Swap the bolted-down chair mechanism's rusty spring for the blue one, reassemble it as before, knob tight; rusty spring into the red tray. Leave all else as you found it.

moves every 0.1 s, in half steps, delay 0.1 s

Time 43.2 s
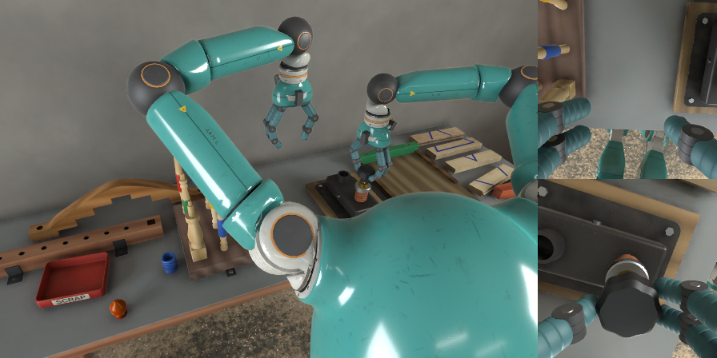C538 R569644449500600500580500440038t500472645i512527646m488527646e643582438 L515612436500600500594500535054t500536646i512465647m488465647e456562392

R499498498500392500500
R500498500500392500500
R500500500500392500500e502512504
R500500500498390501500
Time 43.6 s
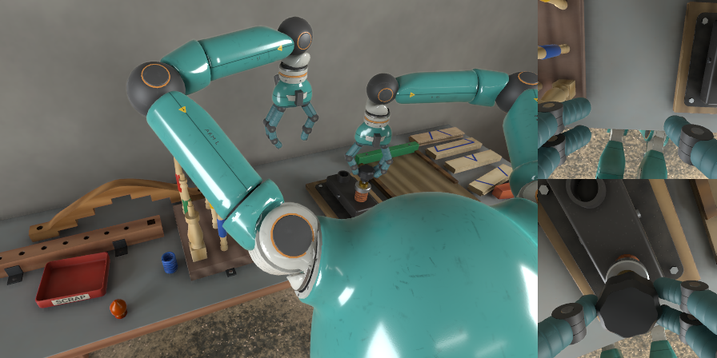C538 R569644449500600500598500518038t500472645i512527646m488527646e643586440 L515612436500600500594500535054t500536646i512465647m488465647e456562391

R500498500498392501500
R500498500500392500500e499510503
R502500499500392500500
R502498499500390500500
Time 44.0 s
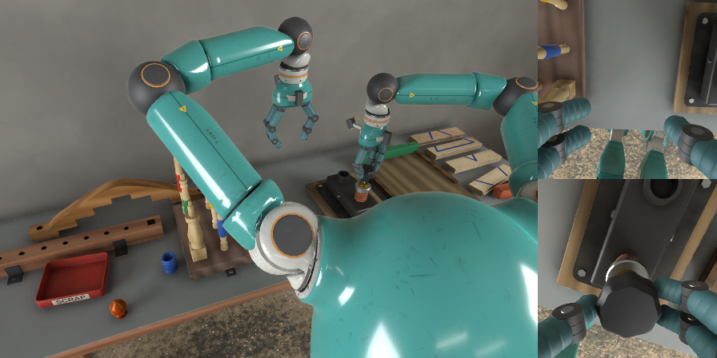C538 R568644448500600500554500584038t500472645i512527646m488527646e643589440 L515612436500600500594500535054t500536646i512465647m488465647e456563392

R500498500500392500500
R500500500500392500500e499510503
R500500500498392501500
R502498499498392501500
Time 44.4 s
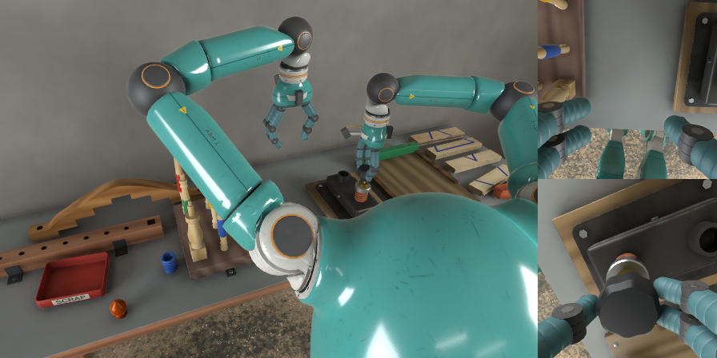C538 R569644448500600500485500599038t500472645i512527646m488527646e643591441 L515612436500600500594500535054t500536646i512465647m488465647e456562392

R502500499500392500500e501510502
R500500500500394500500
R500498500500408500500
R500500500500430500500
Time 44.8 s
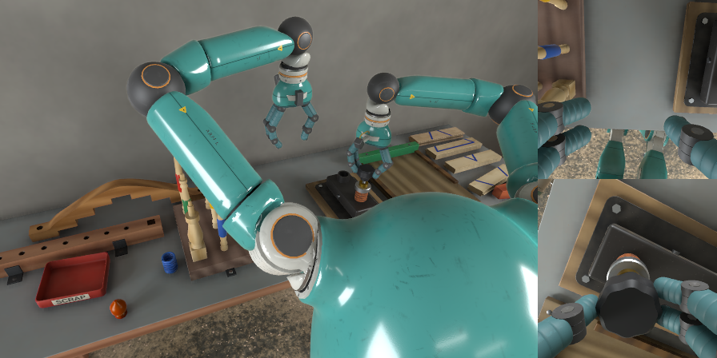C538 R569644448500600500413500549038t500472645i512527646m488527646e643594442 L515612436500600500594500535054t500536646i512465647m488465647e456562392

R500500500500462500500
R500500500500488500500
hold
hold
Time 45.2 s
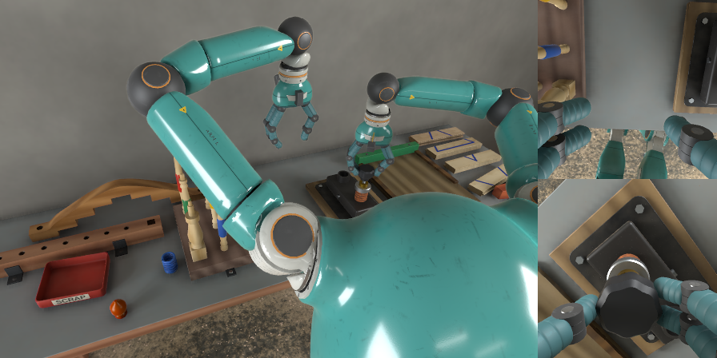C538 R569644448500600500404500526038t500472645i512527646m488527646e643595442 L515612436500600500594500535054t500536646i512465647m488465647e456562392

R500492500500502500500
R500486500500504500500 L502500499
R503476501500508500500
R509468505500514500500
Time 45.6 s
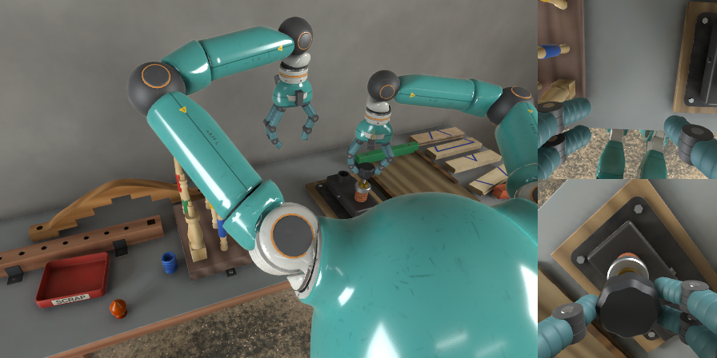C538 R569641448500600500404500529038t500472645i512527646m488527646e643594442 L516612436500600500594500535054t500536646i512465647m488465647e456562392

R525470518500522500500 L504502500
R543478530500532500500e538486486 L514506503
R565486542500542500500e552488480 L536516509
R583494552500548500500e563494476 L558526515
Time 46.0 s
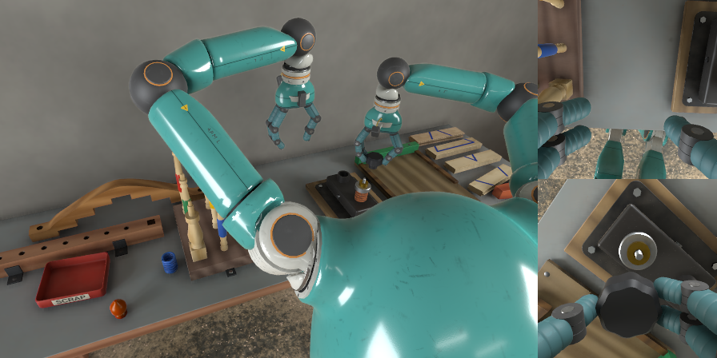C538 R578635455500600500414500551038t500472645i512527646m488527646e651590438 L519613437500600500594500535054t500536646i512465647m488465647e458561394

R587498557500550500500e561502474 L575536518
R587494557500552500500e554496473 L587538520500500500500
R589496556499552498500 L591542520
R587492557502552499500 L592538522
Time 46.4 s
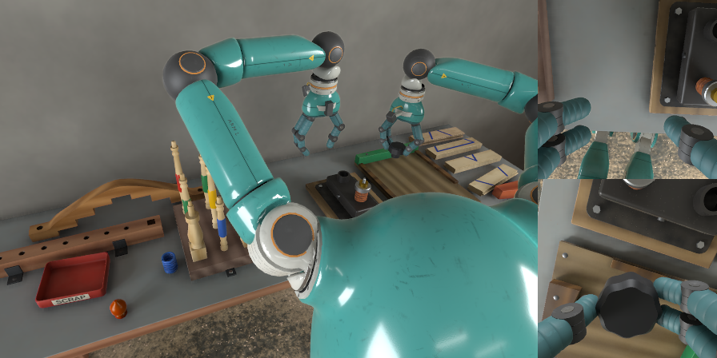C538 R595635466499600500437500577038t500472645i512527646m488527646e660591434 L535620440500600500594500535054t500536646i512465647m488465647e468561402

R583498554502550499500 L589542521
R576496551500546500500 L589540521e580508540
R557496537499534498500 L584546519e578512537
R536498524501522497500 L574550517e570520533
